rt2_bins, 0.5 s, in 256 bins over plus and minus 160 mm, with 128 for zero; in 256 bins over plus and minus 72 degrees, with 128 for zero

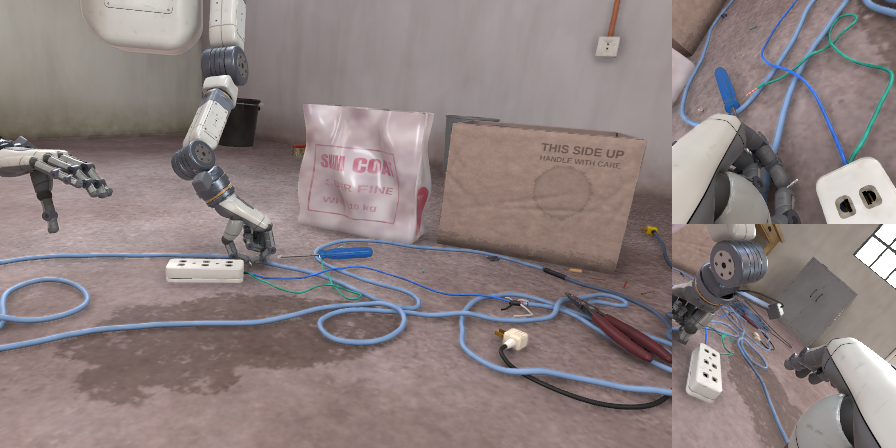R 422 -61 121, 29 53 -80, 28 75 60, 96, tips 15 -12 123, 21 106 124, 4 106 125, -13 107 122, -28 104 102. L 387 222 3, 7 0 -100, -1 -100 0, 0, tips 17 -37 106, 19 -52 107, 7 -44 64, -10 -42 57, -22 -41 52. Camera 1246 157 329, -93 25 -26, 24 97 7

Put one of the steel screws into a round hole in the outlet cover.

0 128 128 128 128 128 128 0 128 128 128 128 128 128 128 128 128 128 128 128 128 128 128 128 128 144 128 128 128 255 128 128 128 128 128 128 128 128 128 128 128 128 128 128 128
